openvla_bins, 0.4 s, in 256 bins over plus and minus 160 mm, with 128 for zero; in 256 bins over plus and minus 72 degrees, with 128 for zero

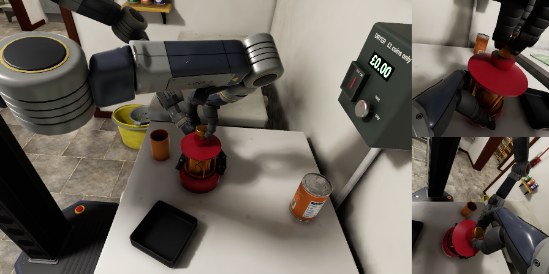R -8 -20 587, -4 75 66, -68 -51 54, 27, tips 18 26 124, 25 68 125, 6 68 126, -10 42 56, -22 42 51. L -16 89 689, -10 98 -15, -100 -9 3, 96, tips 16 14 122, 21 -104 125, 4 -108 125, -12 -106 123, -28 -102 103. Base. Camera 556, 5 -75 -66

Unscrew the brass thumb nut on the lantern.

128 128 127 124 185 179 87 128 126 128 127 128 128 128 130 128 128 127 129 128 128 128 128 128 128 128 128 128 240 128 128 128 128 128 128 128 128 128 128 128 128 128 128 128 128 128 128
